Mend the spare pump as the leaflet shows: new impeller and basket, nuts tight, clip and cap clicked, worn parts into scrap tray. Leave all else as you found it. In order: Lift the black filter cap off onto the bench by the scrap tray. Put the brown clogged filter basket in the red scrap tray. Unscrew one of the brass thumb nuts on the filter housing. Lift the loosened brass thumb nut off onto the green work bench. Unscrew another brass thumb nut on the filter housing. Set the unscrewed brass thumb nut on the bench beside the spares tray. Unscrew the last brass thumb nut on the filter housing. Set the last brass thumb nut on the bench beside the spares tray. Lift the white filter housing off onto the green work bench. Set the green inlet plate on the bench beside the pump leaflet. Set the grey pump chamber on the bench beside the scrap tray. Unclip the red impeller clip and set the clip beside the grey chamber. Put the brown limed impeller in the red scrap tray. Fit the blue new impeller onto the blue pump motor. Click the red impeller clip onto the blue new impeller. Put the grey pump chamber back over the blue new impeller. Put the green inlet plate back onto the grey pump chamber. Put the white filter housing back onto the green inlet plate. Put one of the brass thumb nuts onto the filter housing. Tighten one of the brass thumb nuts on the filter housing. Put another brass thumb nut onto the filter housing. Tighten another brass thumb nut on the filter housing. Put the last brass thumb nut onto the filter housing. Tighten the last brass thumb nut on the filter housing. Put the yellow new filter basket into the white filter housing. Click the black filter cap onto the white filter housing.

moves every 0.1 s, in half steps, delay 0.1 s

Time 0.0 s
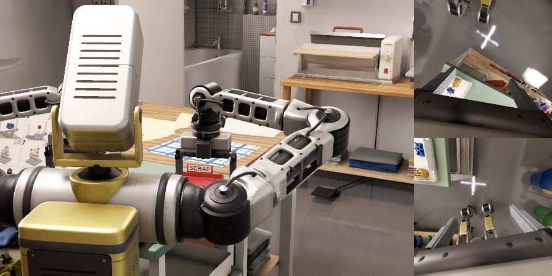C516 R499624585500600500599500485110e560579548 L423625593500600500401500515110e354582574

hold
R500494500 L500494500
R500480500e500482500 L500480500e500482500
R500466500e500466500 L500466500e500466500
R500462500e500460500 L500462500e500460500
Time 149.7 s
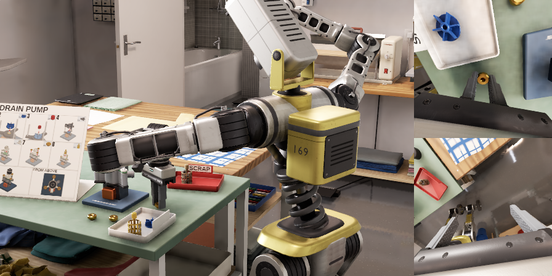C516 R564587762500600500574500567110e626564742 L465671671500600500440500580023e439609604

L500504500
hold
hold
L500502500500500500517
hold
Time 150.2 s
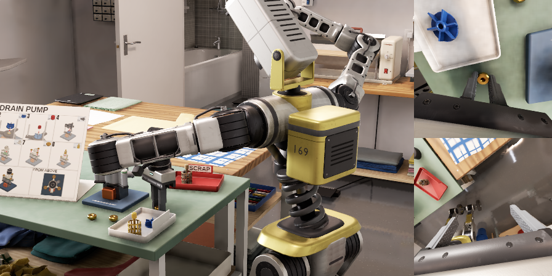C516 R564587762500600500574500567110e626564742 L465673671500600500440500580023e440610603

hold
hold
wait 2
L499484502
L499468502
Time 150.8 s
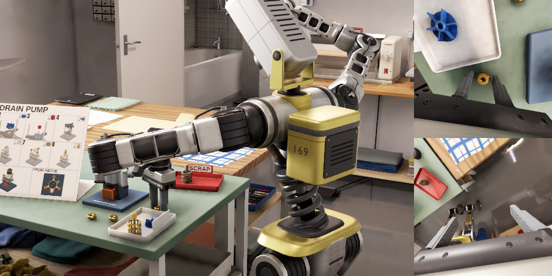C516 R564587762500600500574500567110e626565742 L465673671500600500440500580040e440610603

L500456500
L501448498500500500526
L497436501500494500500
L495424502500486500500
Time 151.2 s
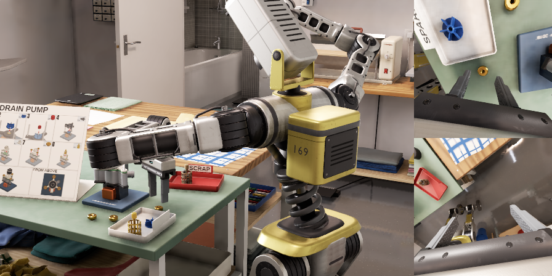C516 R564587762500600500574500567110e626564742 L465664671499600500440499580052e439607603

L494412504500484500500
L490406506498484499500
L477410515498482499500
L461416525500482500500
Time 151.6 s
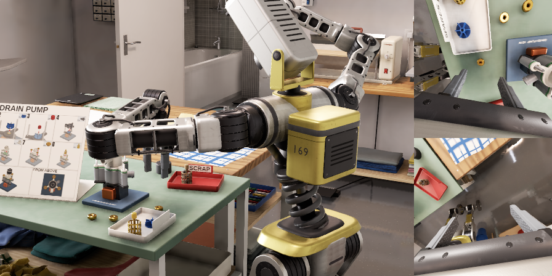C516 R564587762500600500574500567110e626564742 L463643672500600500430500572066e438600604

Re501500498 L448424533500484500500e500454522
L439434537500484500500e502446523
L430454543500484500500e504462533
L421472548500484500500e505470536
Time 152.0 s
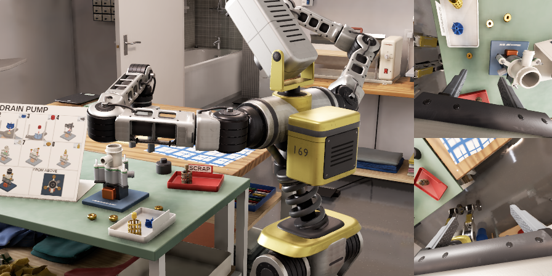C516 R564587762500600500574500567110e626565742 L451627679500600500421500562066e438590609

L418482549500484500500e507472541
L423486547502484501500
L442504536501482503500
L462518524501484503500
